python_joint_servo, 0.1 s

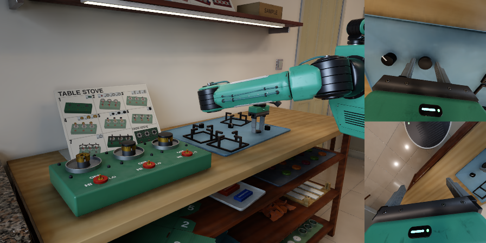R joints 116 53 -80 135 -56 100 -77, 342 -199 295, 0 0 -100, 28 96 0, 110. L joints 72 41 -81 111 76 -92 88, 525 157 21, 0 0 -100, -32 95 0, 53. Torso joints 569. Base. Camera -522 961 381, 91 -35 -24, -36 -93 0
right.servo_j([2.032, 0.930, -1.398, 2.359, -0.985, 1.743, -1.351])
right.gripper.move(0.110)
left.servo_j([1.258, 0.711, -1.410, 1.942, 1.330, -1.613, 1.531])
left.gripper.move(0.053)
torso.move(0.569)
base.move(0.000, 0.000, 0.000)

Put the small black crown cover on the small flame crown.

left.servo_j([1.259, 0.710, -1.410, 1.942, 1.332, -1.614, 1.530])
left.gripper.move(0.013)
